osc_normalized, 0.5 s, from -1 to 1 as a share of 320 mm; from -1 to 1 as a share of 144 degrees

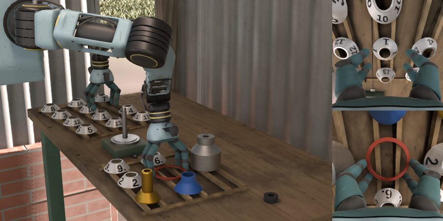R 392 -259 24, -1 -22 -97, -100 1 0, 86, tips 19 -50 131, 19 52 131, -19 44 132, -19 -44 132. L 418 297 71, 0 0 -100, 99 12 0, 76, tips 19 46 131, 19 -46 131, -19 -46 131, -19 46 131. Base. Camera -206 -1428 599, 44 85 -29, 89 -46 -2

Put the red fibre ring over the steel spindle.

[-0.012, 0.197, 0.260, 0.000, 0.000, 0.000, -0.50, 0.000, -0.016, -0.002, 0.000, 0.022, -0.003, 0.000, 0.026, -0.004, 0.000, -0.026, -0.004, 0.000, 0.000, 0.000, 0.000, 0.000, 0.000, -0.35, 0.000, 0.000, 0.000, 0.000, 0.000, 0.000, 0.000, 0.000, 0.000, 0.000, 0.000, 0.000, 0.000, 0.000, 0.000]
